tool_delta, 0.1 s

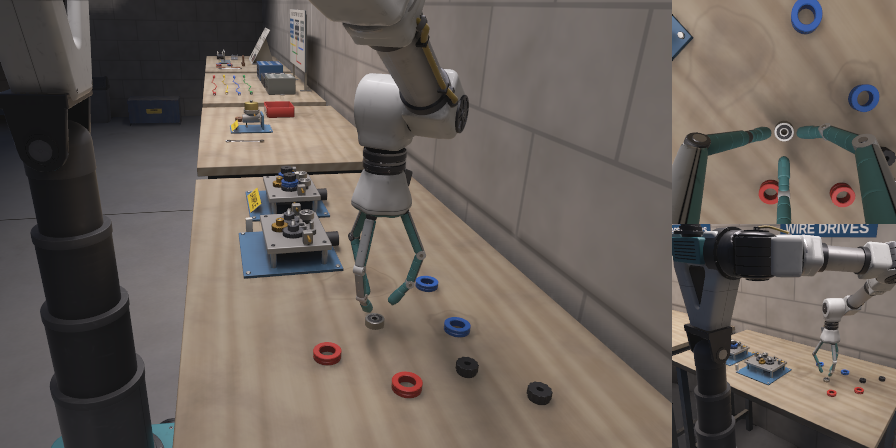R 70 411 706, 0 100 0, 52 0 -85, 38, tips 0 -25 199, 22 12 200, -22 13 200. Base. Camera 1281, 1 38 92, 100 -2 0

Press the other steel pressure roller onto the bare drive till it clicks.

R500500506500500500501t500499500i501501500m501500500 B500500500
